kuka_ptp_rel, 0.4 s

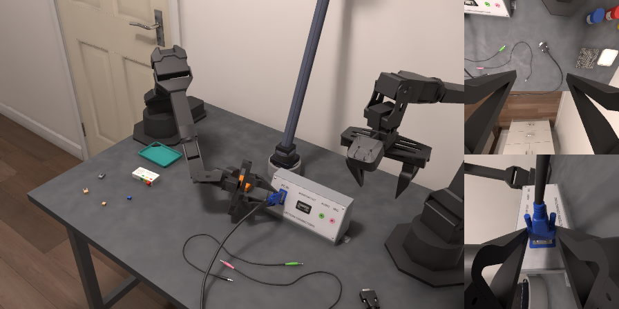R joints 58 38 96 -79 -60 -65, 196 84 75, -48 85 -23, 43 0 -90, 33. L joints 26 -17 90 -5 108 25, 293 372 314, 1 9 -100, -1 100 8, 66. Camera 977 556 844, -65 -50 -57, -61 79 0

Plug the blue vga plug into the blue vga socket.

R: PTP_REL {A1 0.49, A2 0.00, A3 0.00, A4 -0.12, A5 0.33, A6 -0.46}
R: GRIP(22.8)
